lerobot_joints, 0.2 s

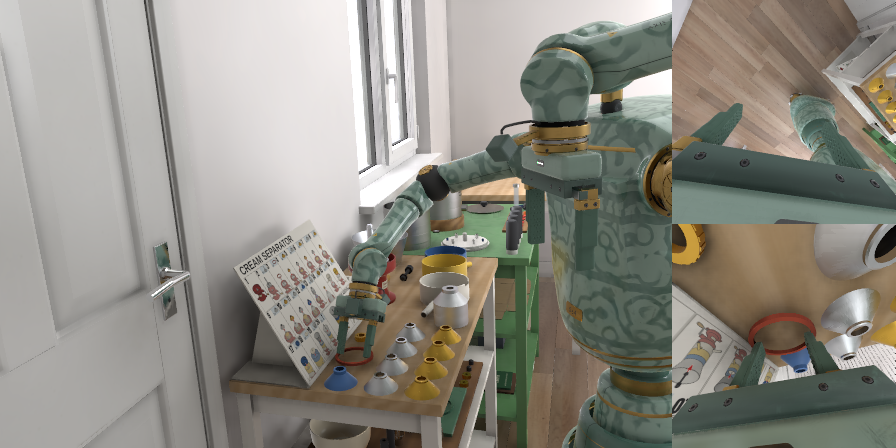R joints 77 49 -101 83 -99 38 -33, 561 -238 29, 30 41 -86, -80 60 1, 56. L joints 9 138 5 111 164 -91 45, 391 380 424, 0 0 -100, 0 -100 0, 110. Torso joints 286. Base. Camera 769 1093 662, -14 -96 -24, -98 16 -8
{"right_j1.pos": 77.3, "right_j2.pos": 48.9, "right_j3.pos": -100.9, "right_j4.pos": 83.4, "right_j5.pos": -98.9, "right_j6.pos": 37.8, "right_j7.pos": -33.2, "right_grip.pos": 51, "left_j1.pos": 8.6, "left_j2.pos": 138.2, "left_j3.pos": 4.7, "left_j4.pos": 111.0, "left_j5.pos": 164.0, "left_j6.pos": -91.4, "left_j7.pos": 44.9, "left_grip.pos": 100, "t1.pos": 285.7, "forward.pos": 0.0, "left.pos": 0.0, "turn_left.pos": 0.0}

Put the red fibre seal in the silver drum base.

{"right_j1.pos": 82.0, "right_j2.pos": 52.9, "right_j3.pos": -100.7, "right_j4.pos": 89.2, "right_j5.pos": -100.1, "right_j6.pos": 42.5, "right_j7.pos": -32.2, "right_grip.pos": 56, "left_j1.pos": 8.6, "left_j2.pos": 138.2, "left_j3.pos": 4.7, "left_j4.pos": 111.0, "left_j5.pos": 164.0, "left_j6.pos": -91.4, "left_j7.pos": 44.9, "left_grip.pos": 100, "t1.pos": 285.8, "forward.pos": 0.0, "left.pos": 0.1, "turn_left.pos": 0.0}
